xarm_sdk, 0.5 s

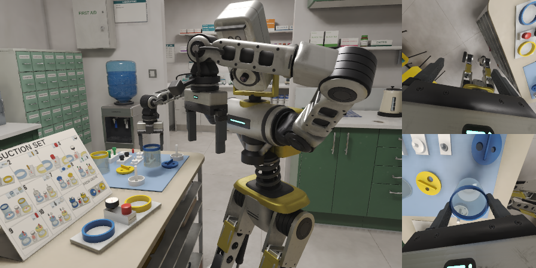R 244 -443 135, 0 0 -100, -88 48 0, 78. L 360 182 333, 0 0 -100, 0 -100 0, 110. Base. Camera 715 728 520, -51 -82 -25, -85 53 -1
right.set_servo_cartesian([243.8, -442.9, 135.3, 180.0, 0.1, -118.8])
right.set_gripper_position(605)
left.set_servo_cartesian([360.5, 181.7, 332.7, -180.0, 0.0, 0.0])
left.set_gripper_position(850)
base.move(0.0, 0.0, 0.0)

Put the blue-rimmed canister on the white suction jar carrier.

right.set_servo_cartesian([290.1, -359.1, 183.7, 179.7, -0.2, -104.4])
right.set_gripper_position(527)
left.set_servo_cartesian([360.5, 182.0, 332.5, -180.0, 0.0, 0.0])
base.move(0.1, 0.0, 0.0)
